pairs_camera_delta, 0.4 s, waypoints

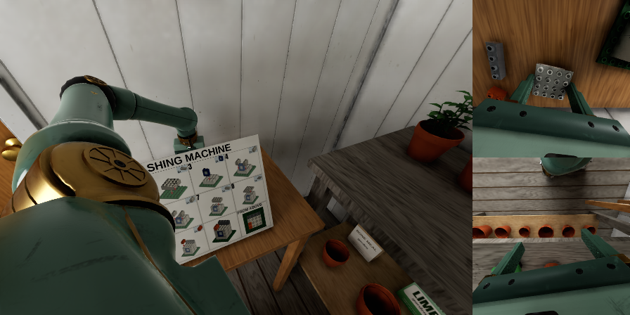R 419 292 172, 0 74 67, -57 -55 61, 110. L -175 25 807, 0 74 68, -99 12 -12, 63. Base. Head 55 42. Camera 1349, 0 -74 -67

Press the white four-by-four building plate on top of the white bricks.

R: position x=+0 y=+0 z=+0 | L: position x=-15 y=-31 z=-50 rotation rx=-0.2 ry=+16.5 rz=+15.2 grip=-10 | base forward=+0 left=+0 turn_left=+0.0
